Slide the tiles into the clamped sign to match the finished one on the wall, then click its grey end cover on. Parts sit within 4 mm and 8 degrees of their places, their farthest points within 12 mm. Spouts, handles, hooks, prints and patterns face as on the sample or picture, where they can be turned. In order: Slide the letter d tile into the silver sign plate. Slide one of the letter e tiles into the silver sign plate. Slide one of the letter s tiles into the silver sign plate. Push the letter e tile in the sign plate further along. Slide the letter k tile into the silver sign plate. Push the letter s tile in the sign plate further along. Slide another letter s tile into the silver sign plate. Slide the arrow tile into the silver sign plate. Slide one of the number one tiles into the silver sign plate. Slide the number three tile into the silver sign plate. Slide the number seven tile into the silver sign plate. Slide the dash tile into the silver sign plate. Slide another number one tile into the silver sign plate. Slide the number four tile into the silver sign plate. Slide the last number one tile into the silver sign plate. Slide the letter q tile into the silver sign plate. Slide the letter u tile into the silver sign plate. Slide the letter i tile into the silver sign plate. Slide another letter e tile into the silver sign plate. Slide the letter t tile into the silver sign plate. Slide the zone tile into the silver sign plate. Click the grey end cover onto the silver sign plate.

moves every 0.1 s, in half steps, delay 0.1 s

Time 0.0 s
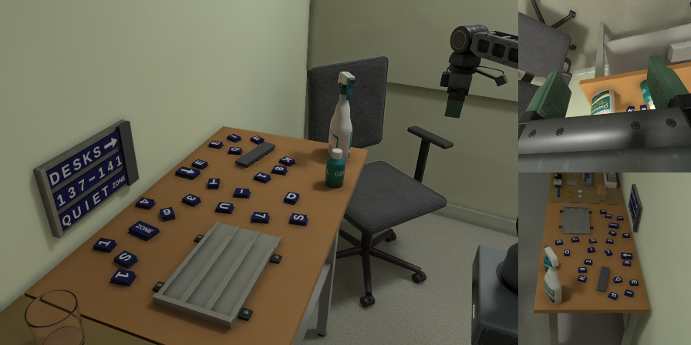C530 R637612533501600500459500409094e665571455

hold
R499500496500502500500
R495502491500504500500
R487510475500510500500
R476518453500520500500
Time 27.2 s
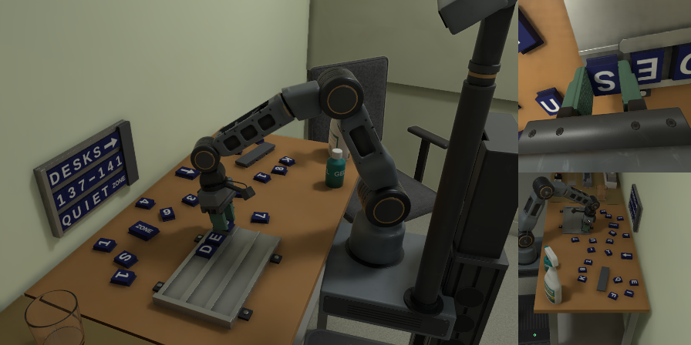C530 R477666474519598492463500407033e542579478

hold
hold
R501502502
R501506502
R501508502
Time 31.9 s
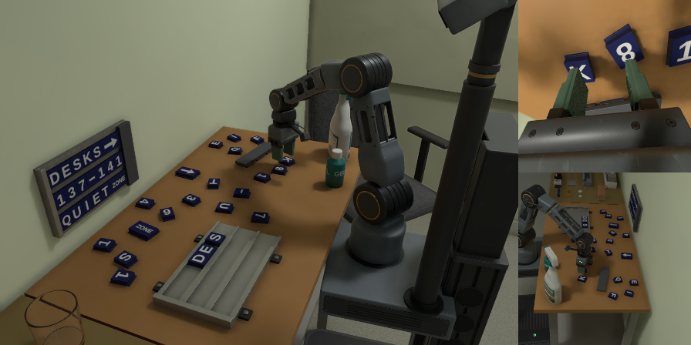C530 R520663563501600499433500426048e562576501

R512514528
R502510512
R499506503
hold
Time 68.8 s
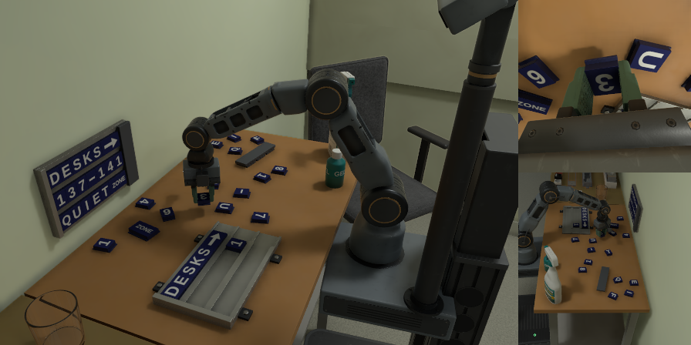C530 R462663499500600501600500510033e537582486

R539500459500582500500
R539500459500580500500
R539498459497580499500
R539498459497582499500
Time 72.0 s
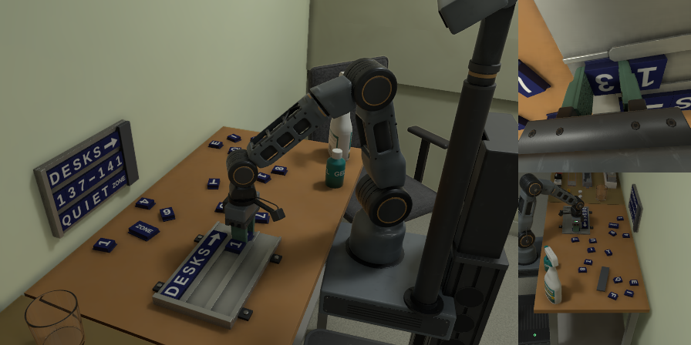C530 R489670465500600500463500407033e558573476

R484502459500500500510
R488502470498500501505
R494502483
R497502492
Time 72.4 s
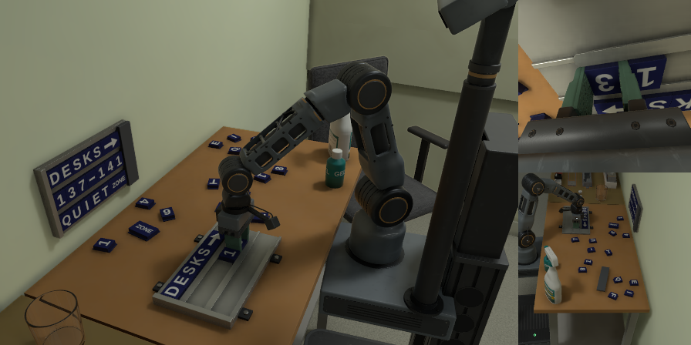C530 R486670457501600500463500407034e554574473

hold
hold
hold
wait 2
R500488500
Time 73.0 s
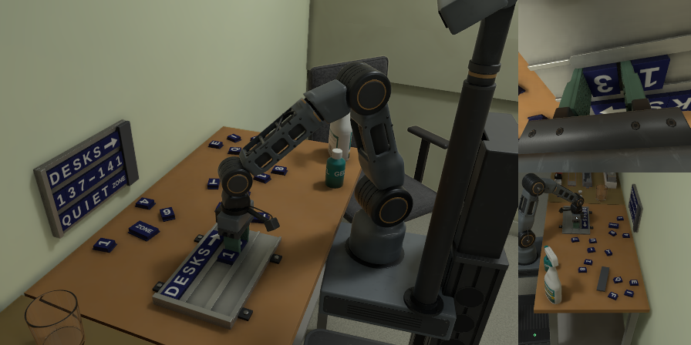C530 R486670457500600500463500407038e554574473

R500478500
R502474506500498500500
R506474517500496500510
R516476541500490500500
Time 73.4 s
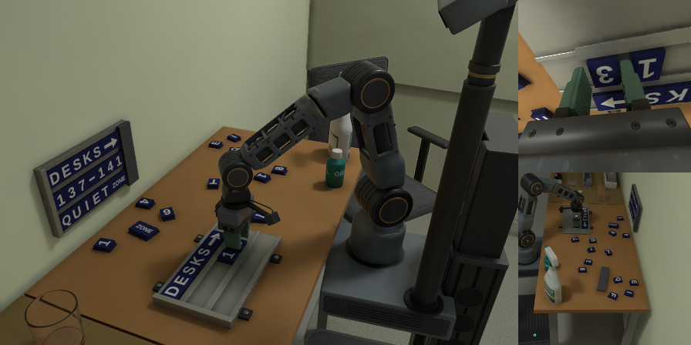C530 R486666458500600500464500407038e556574474

R529480566500486500500
R540488592502482499500
R545498605503478501500
R542506598501478502500
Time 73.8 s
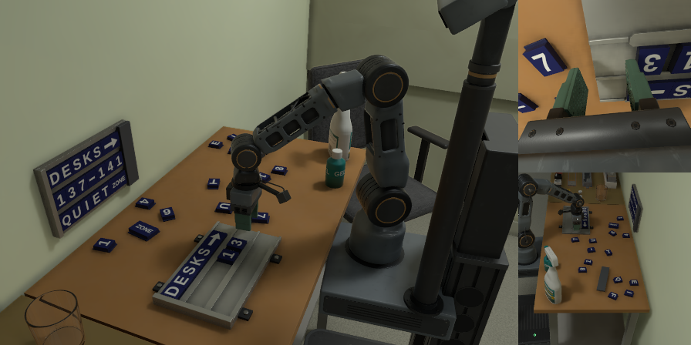C530 R493662473500600500475500403048e565572477

R534510579500482500500
R520512552502490499500
R509512526502494499500
R503510509
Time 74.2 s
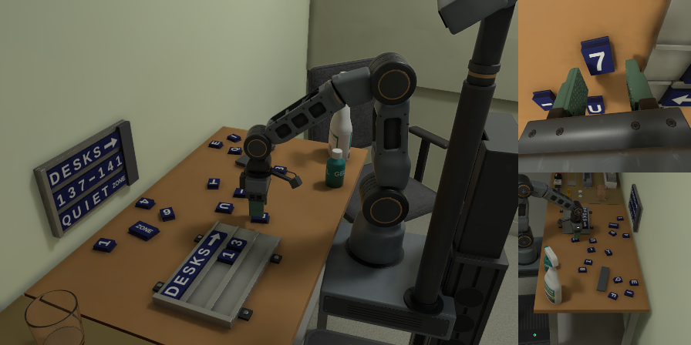C530 R499664488500600499485499401048e571571479

R501508502
hold
hold
hold
R503506501
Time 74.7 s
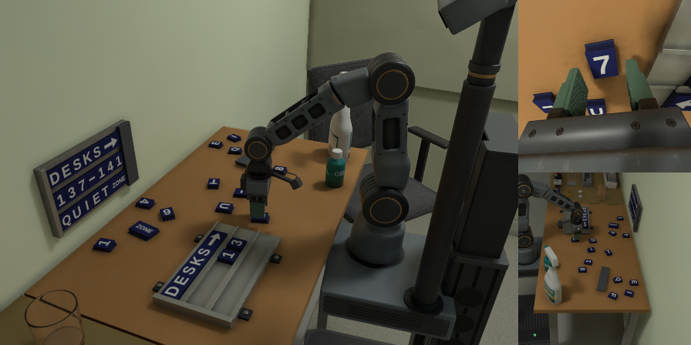C530 R499666488500600500486500401048e570571479

R504512501
R504524501502498499500
R504532501502498499476
R504526499
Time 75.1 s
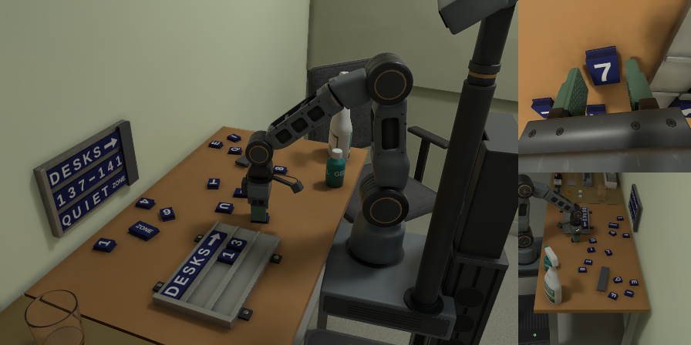C530 R500670489500600501487501401048e569571479

R502514499
hold
hold
hold
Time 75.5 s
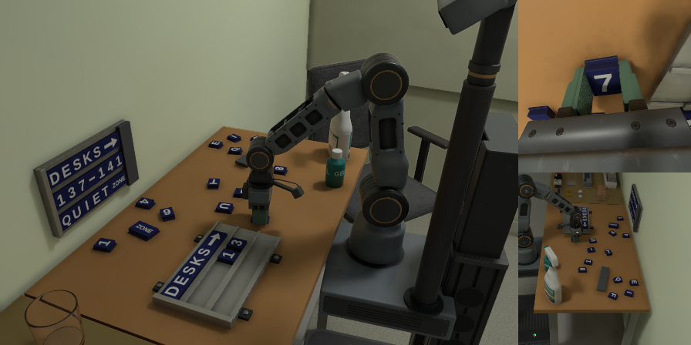C530 R501672488500600501487501401033e567571480

hold
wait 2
R500488500
R500476500
R500468500498496501500
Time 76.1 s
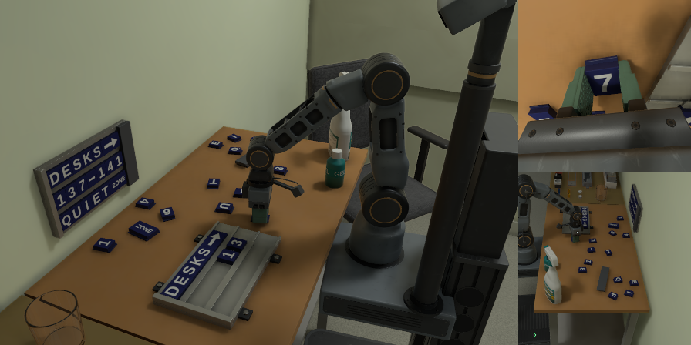C530 R501671488500600501487501401033e568571480

R497466499497488499500
R496470493499472498500
R494478487500456500500
R492488484501438502500
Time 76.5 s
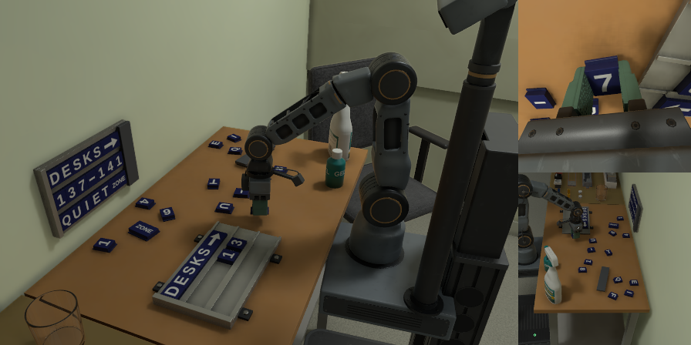C530 R500664487501600500503500400033e571571479

R490496482500428500500
R490500482500422500500
R490500482500420500500
R489500481501420502500
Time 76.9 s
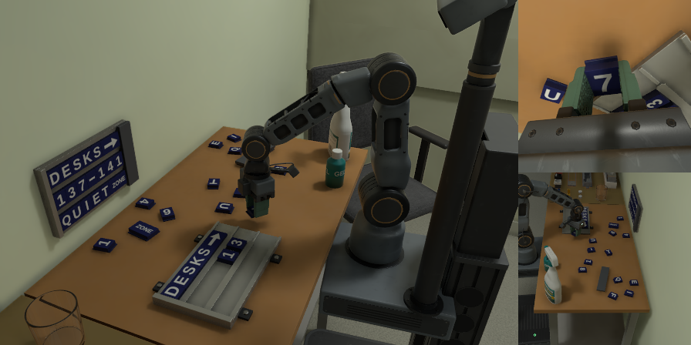C530 R498663484501600500555500416033e570571479

R489500481501420502500
R489500481500420500500
R489500481500420500500
R489500481500422500500
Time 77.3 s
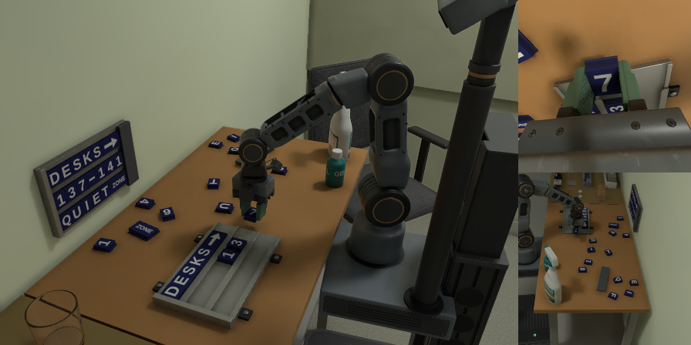C530 R496663479500600500593500463033e568571479

R489500481501420502500
R492500482501420502500
R492500482500420500500
R489500481500420500500
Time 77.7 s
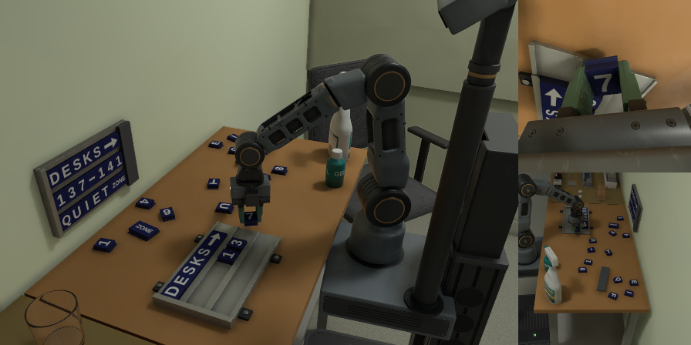C530 R493663475500600500598500522033e567571478

R487500481500420500500
R489500481500420500500
R492502482500424500500
R492506484500434500500
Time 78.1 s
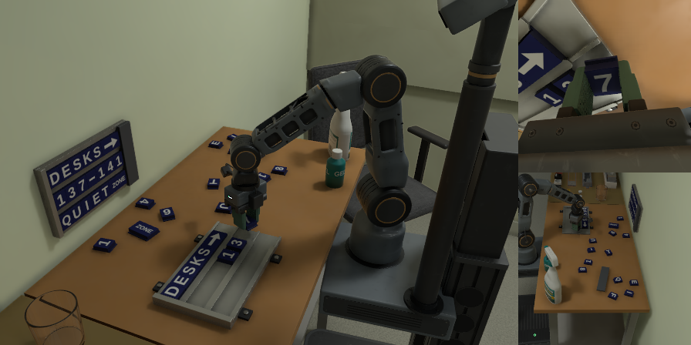C530 R491663471500600500568500573033e564572477

R494510487500446500500
R496514493500466500500
R497514497498482501500
R499512498
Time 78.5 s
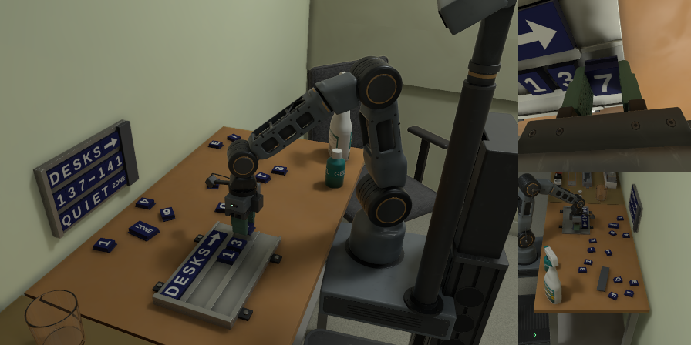C530 R490666469500600500539500592033e561572477

R500508500
hold
hold
hold
R500504500503498501500
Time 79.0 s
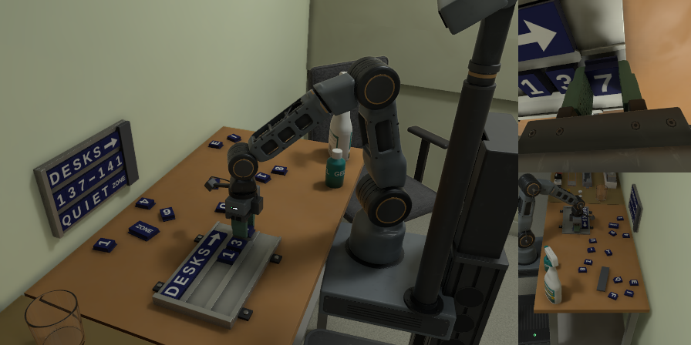C530 R489667469500600499538500593033e560573477

R502508499
R502510499
R500508500
R500508500
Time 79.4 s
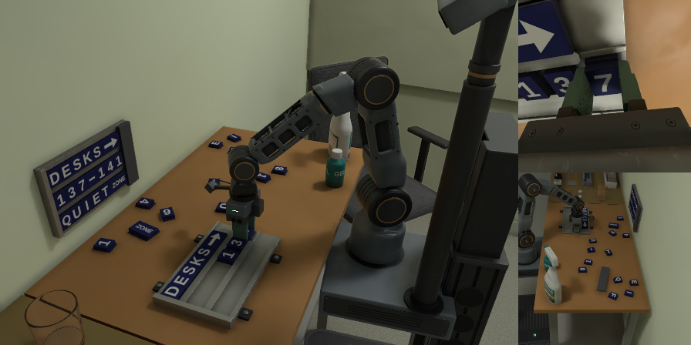C530 R490669469500600501537500593033e560573476

R500506500
R499502496
R496500489
R491500474
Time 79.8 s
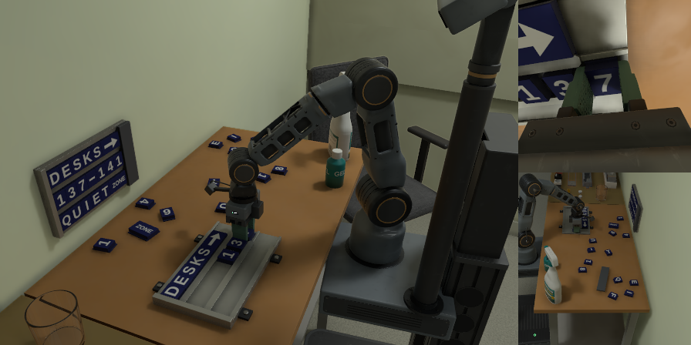C530 R489670468500600501537500593033e559573476

R485500463
R483500457
R484500459500500500510
R488500470500500500505
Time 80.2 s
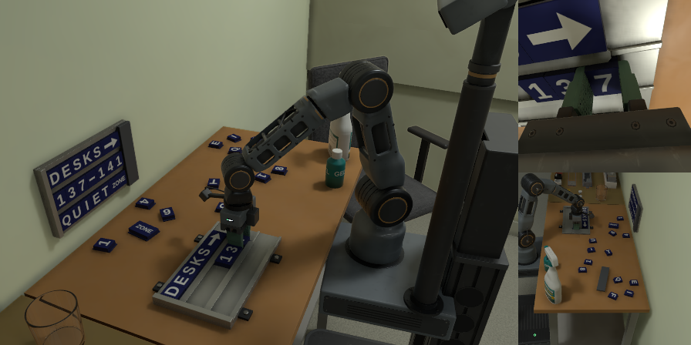C530 R486670460500600501537499593033e556574474

R494500483
hold
R499500498
hold
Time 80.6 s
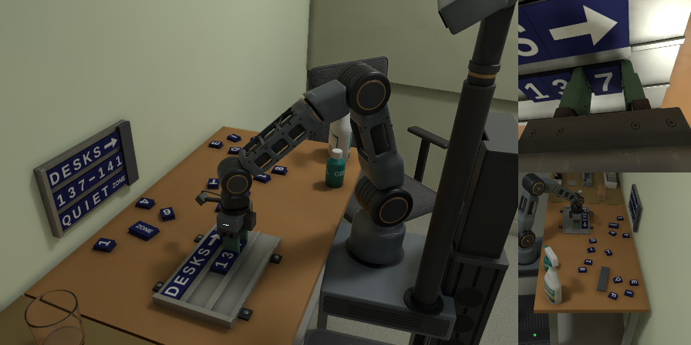C530 R485670457500600501537499593038e554574473

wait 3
R500490500
R501480502
R501474504498504501500
R499472509498512501510
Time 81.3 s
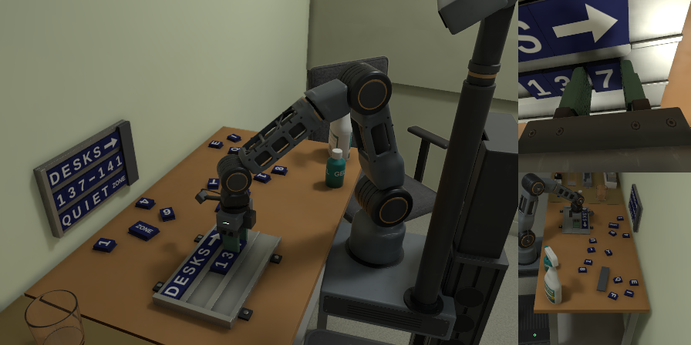C530 R485668457500600501537499593038e555574473

R499476522500528500500
R501482534500546500500
R502490548500562500500
R501496559499574498500
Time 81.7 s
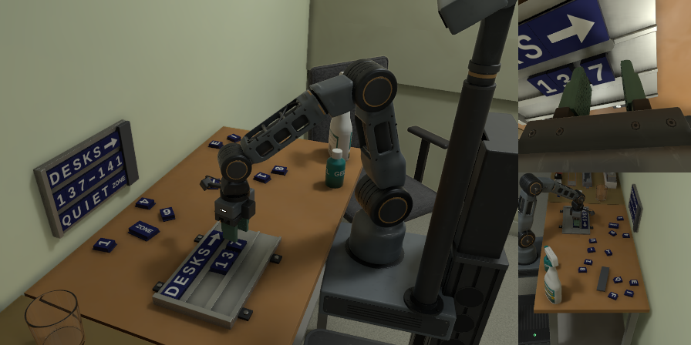C530 R485663461499600500555500583043e558573475

R500500561499580498500
R500500561500580500500
R500500561500580500500
R502500561500580500500
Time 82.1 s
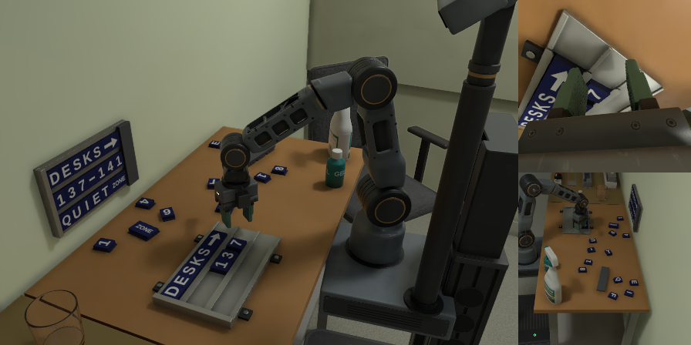C530 R485662474500600500592500539048e559573478

R502500561502580499500
R502500561502580499500
R500500561500580500500
R500500561500580500500
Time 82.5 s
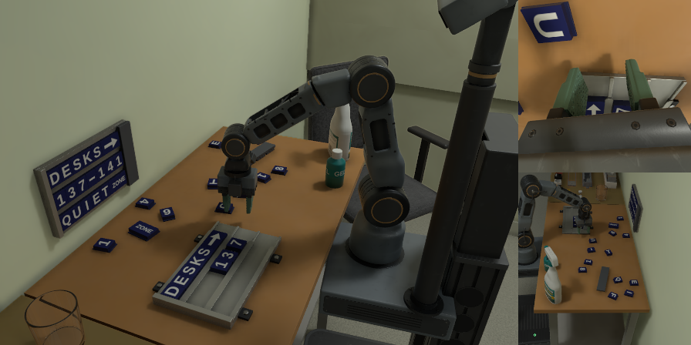C530 R486662487500600500598500479048e559573480

R500500561500580500500
R500500561500580500500
R502500561500582500500
R502500561500582500500
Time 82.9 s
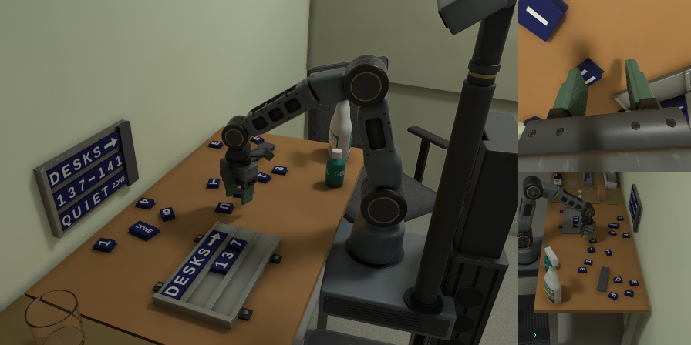C530 R486662501500600500568500427048e558573483

R500500561500580500500
R501502559500576500500
R500506551500568500500
R501508540500554500500
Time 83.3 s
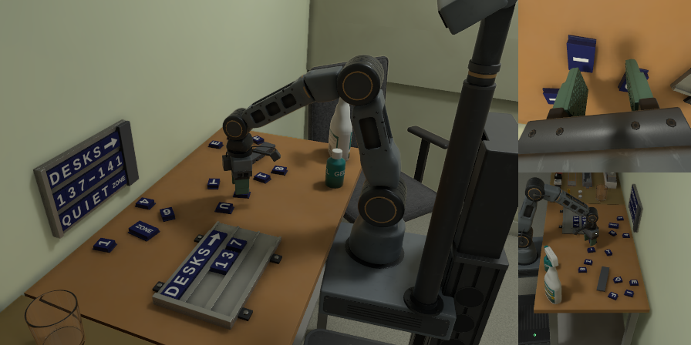C530 R486662514500600500514500401048e556574487

R501512527500534500500
R501514515500518500500
R499510504
R500506500
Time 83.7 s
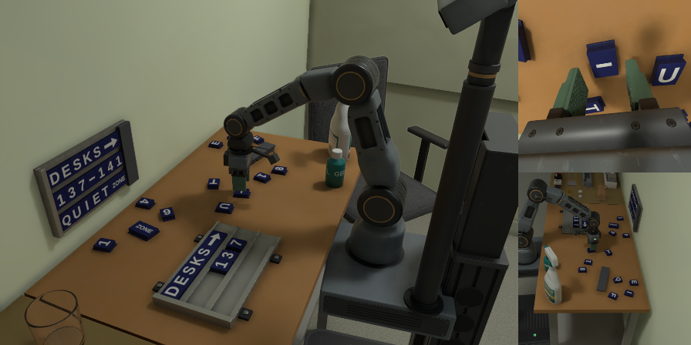C530 R486665520500600499485499401048e554575489

hold
hold
hold
R502506499
R502512499502498499500
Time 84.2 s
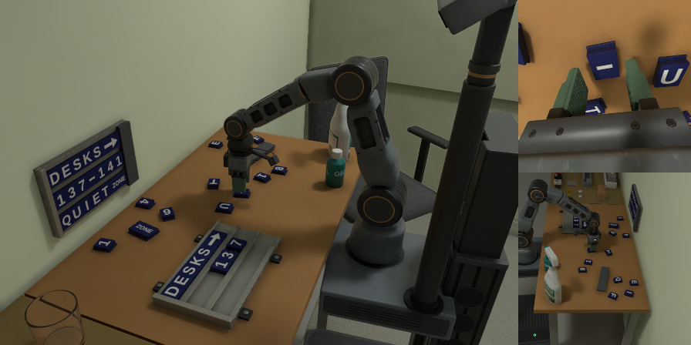C530 R486666520500600500484500401048e553575489

R502524499
R502532499500498500476
R502526499
R500512500
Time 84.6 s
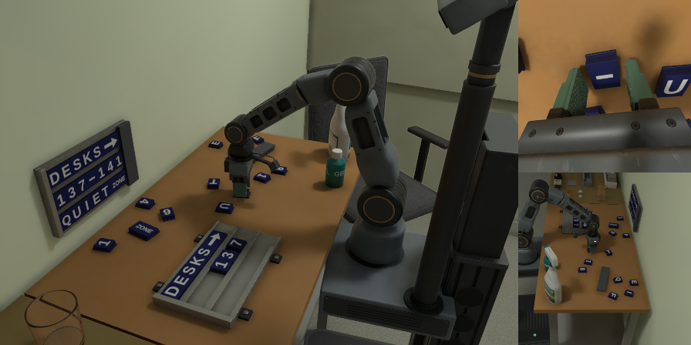C530 R487671520500600500486500401048e551576490

hold
hold
hold
hold
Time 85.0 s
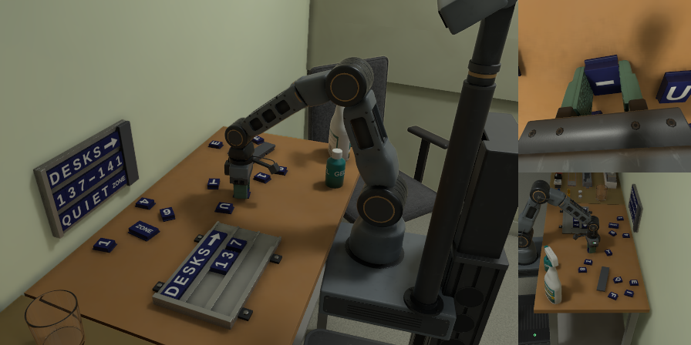C530 R487672520500600500486500401034e551576491

R500500500
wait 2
R500488500
R501476497
R502468493
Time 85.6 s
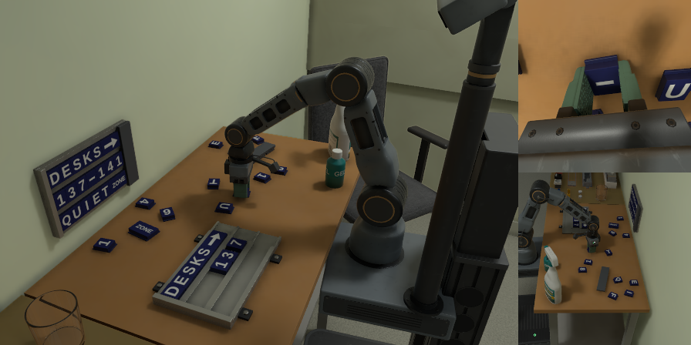C530 R487670520500600500486500401033e551576490

R500468483500502500500
R501472453499506498500
R505478422500510500500
R508488394500514500500
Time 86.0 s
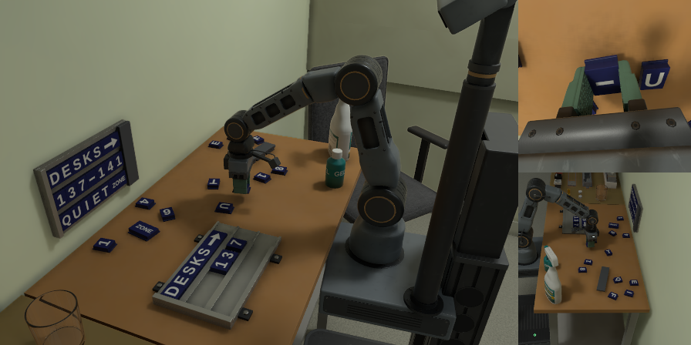C530 R487664512501600500483500402033e555574487

R508496377498516501500
R509500366497518499500
R509502368497518499500
R509506385498514501500
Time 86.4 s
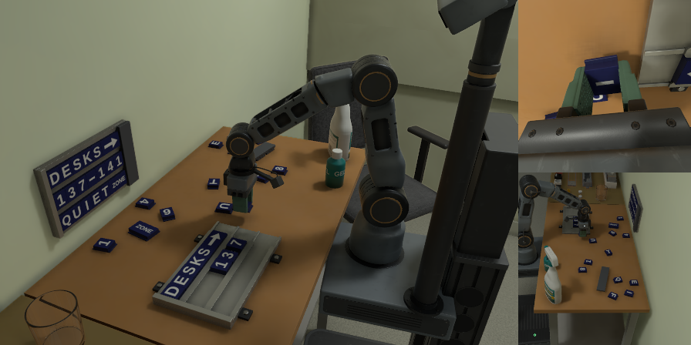C530 R489663486500600501471501404033e561572480

R506510407498512501500
R503516442497508499500
R501518472497504499500
R501514489
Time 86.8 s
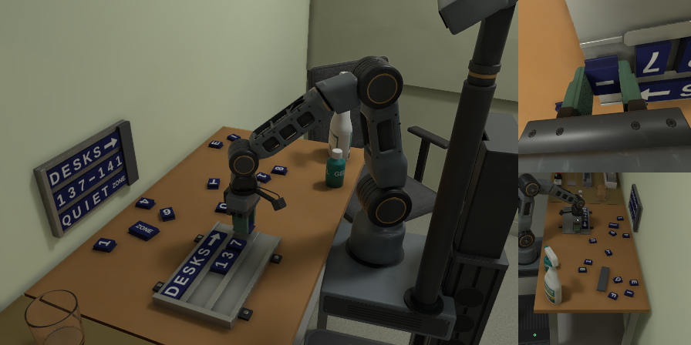C530 R490666469501600500464500407033e562572477

hold
R500502500
hold
hold
hold
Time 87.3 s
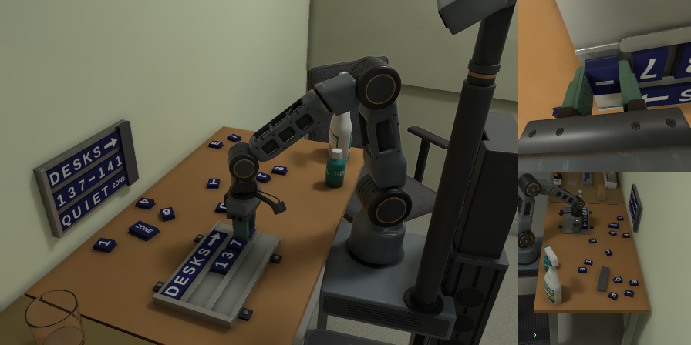C530 R490667468500600500463500407033e561573477

R500504500501502502500
R500508500
R502510499
R500510500
R500510500
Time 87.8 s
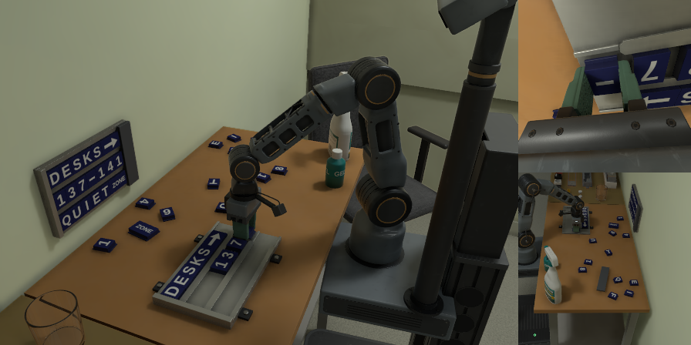C530 R490668468500600500462500407033e560573476

R500506500
R499504496
R496502489
R491502474
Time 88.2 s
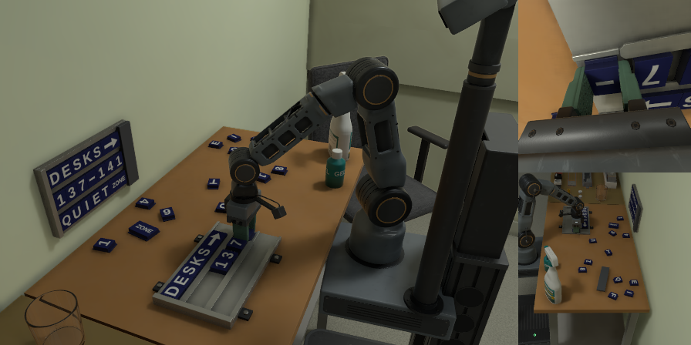C530 R490670468500600500462500407033e559573476

R484502461500500500500
R483502457
R484502459500500500510
R489502468498500501505
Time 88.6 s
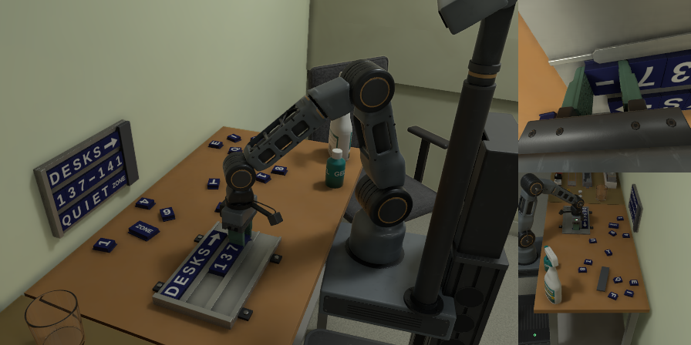C530 R487670461500600501462501407033e556574474

R493502481
hold
R499502496500500500500
hold
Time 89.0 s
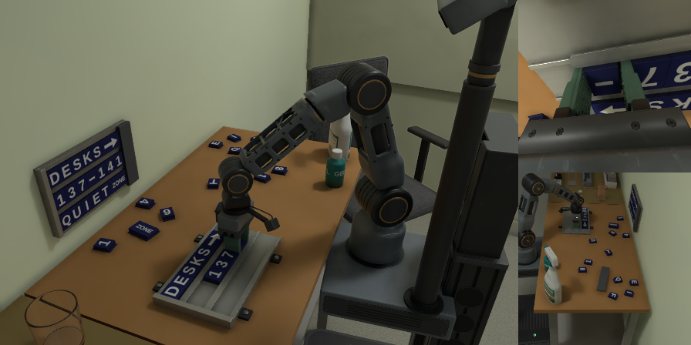C530 R486670457500600500463500407038e554574473

hold
hold
hold
R501488502
R500478500
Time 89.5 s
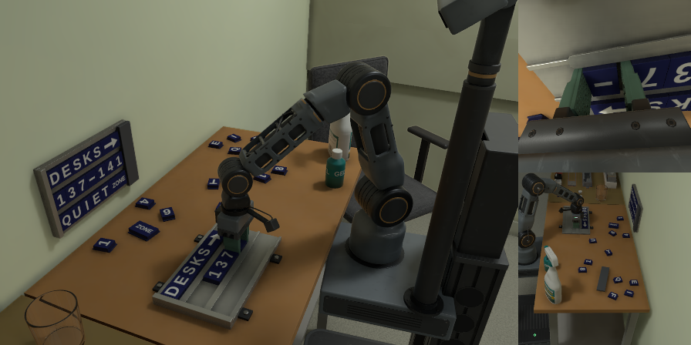C530 R486670457500600500463500407038e554574473

R494472500
R481474500501500502510
R453476504502498506500
R425480505504496511500
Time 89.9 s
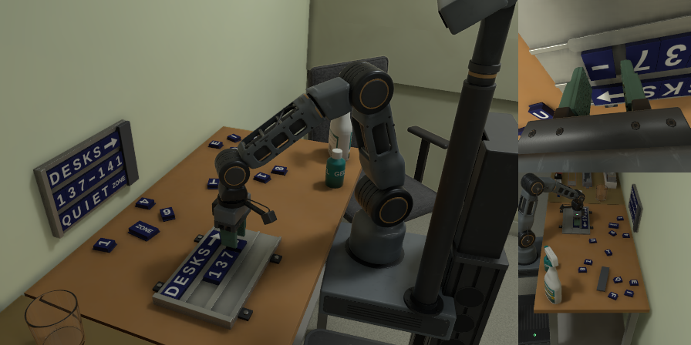C530 R482664457499600501463500407038e555574473

R396488504505496515500
R377494504506496517500
R367498506506494517500
R365498506507494519500
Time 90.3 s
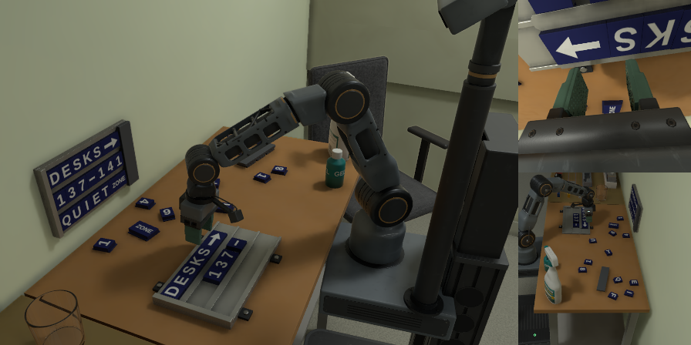C530 R459661458488599504466500406048e543579471

R365498506507496521500
R366498504507496519500
R368500503507494519500
R370500504505494520500
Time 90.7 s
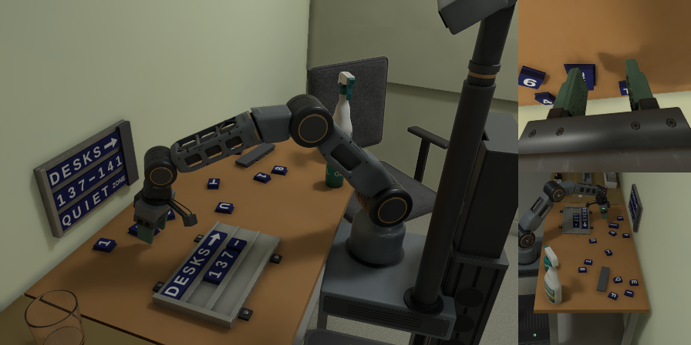C530 R429661459475596508469500405048e525592469

R386502506504496518500
R408508504503496516500
R444512502
R471514502502498506500
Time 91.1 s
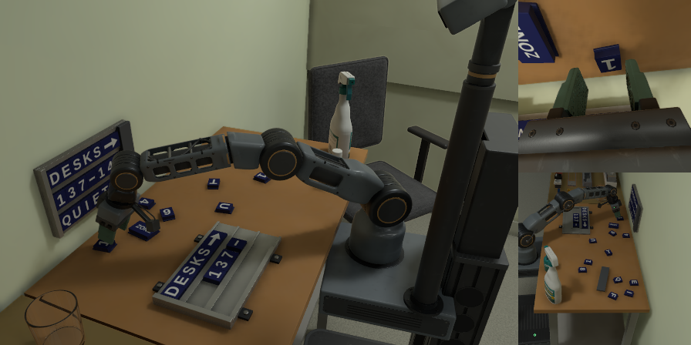C530 R407662460464593510472500404048e509612468

R489510499
hold
R499502498
hold
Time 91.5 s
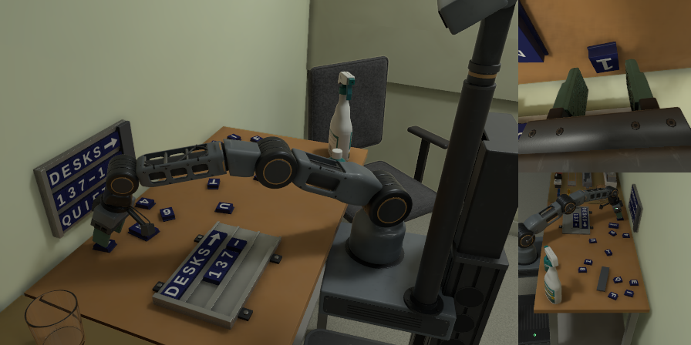C530 R405664460463592511473500404048e506617468

R500500500
hold
hold
hold
R496506501
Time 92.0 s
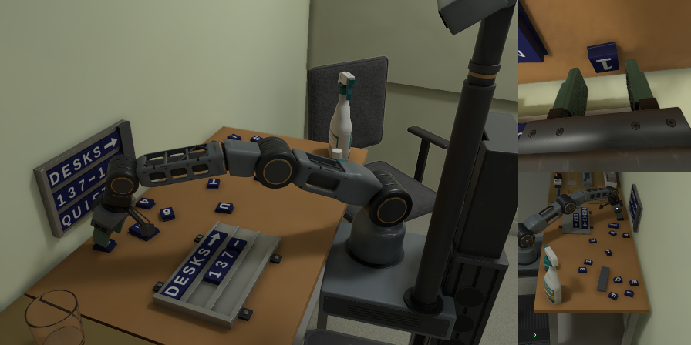C530 R405664460463592511473500404048e506617468

R492512503
R488524502500498500500
R486530503500498500476
R489524504
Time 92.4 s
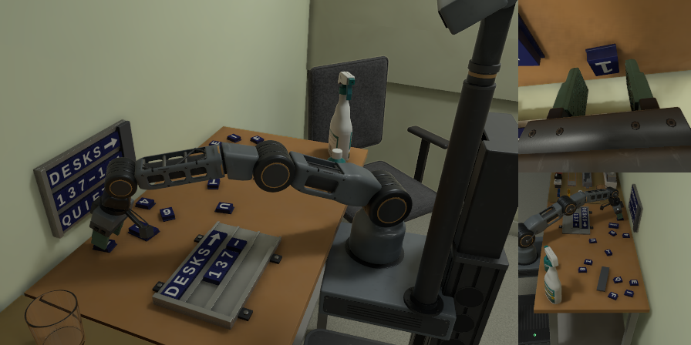C530 R403667460463592510474500404048e505620468

R494512502
R498504501
hold
hold
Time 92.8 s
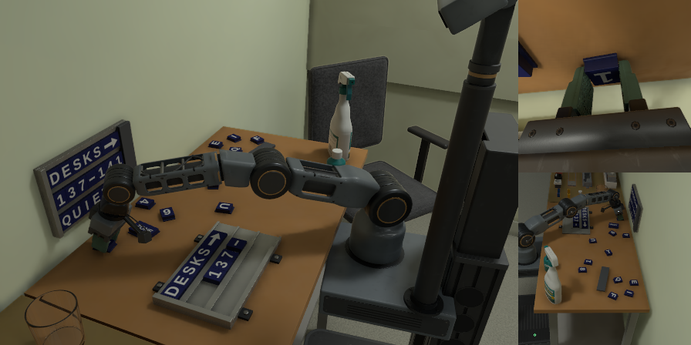C530 R401670461463592510474500403034e504624468

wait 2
R500490500
R502478499
R506468500
R515466501
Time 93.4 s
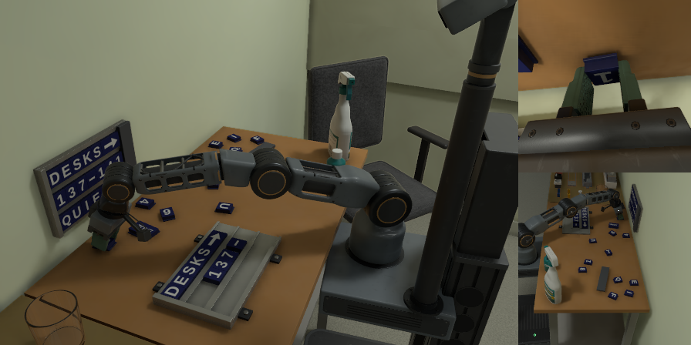C530 R401668461463592510474500403033e504624468

R535472505500502500500
R557478506
R581484508500502500500
R601494510500504500500
